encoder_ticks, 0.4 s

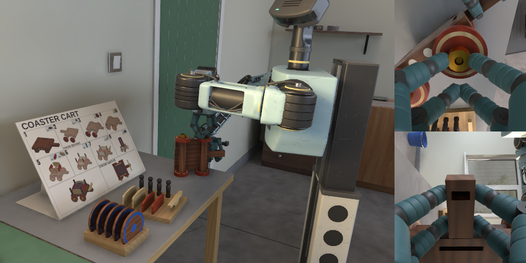R joints 71 62 -122 85 -3 86 41, 305 -190 76, -40 92 0, 0 0 100, 19, tips 18 -17 130, 19 18 130, -19 18 130, -19 -17 130. L joints 92 -6 -89 87 -88 91 -99, 354 -127 169, 0 0 -100, -98 22 0, 16, tips 19 15 130, 19 -17 131, -19 -5 131, -19 5 131. Torso joints 684. Base. Camera 157 1051 533, 17 -94 -28, -98 -20 5
2857,2749,659,3021,2010,3022,2513,19,18,-17,130,19,18,130,-19,18,130,-19,-17,130,3095,1982,1040,3043,1043,3086,920,16,19,15,130,19,-17,131,-19,-5,131,-19,5,131,684,0,0,2048

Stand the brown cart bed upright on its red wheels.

2857,2748,659,3020,2009,3022,2512,4,18,9,117,20,-22,103,-18,-21,105,-19,23,102,3092,1982,1037,3040,1041,3084,870,1,19,-12,115,19,23,103,-19,34,98,-19,-34,98,684,0,0,2048
